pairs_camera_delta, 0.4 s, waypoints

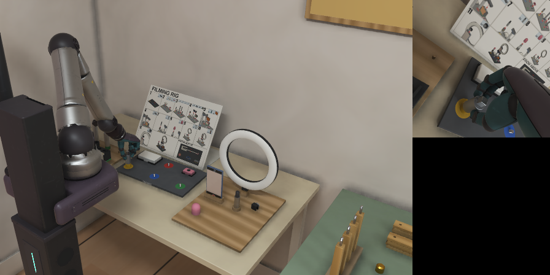R -342 78 1888, -1 88 47, 57 -38 73, 20, tips 15 27 124, 24 63 126, 6 60 125, -10 40 66, -21 39 59. Base. Camera 1781, 2 -88 -47

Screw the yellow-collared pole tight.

position x=-2 y=-1 z=+1 rotation rx=-0.3 ry=+28.0 rz=+15.2 grip=-18 thumb thumb_x=+2 thumb_y=+21 thumb_z=-6 index index_x=-2 index_y=-12 index_z=-4 middle middle_x=+0 middle_y=-6 middle_z=-5 ring ring_x=+0 ring_y=+0 ring_z=-5 little little_x=+1 little_y=+0 little_z=-3 | base forward=+0 left=+0 turn_left=+0.0
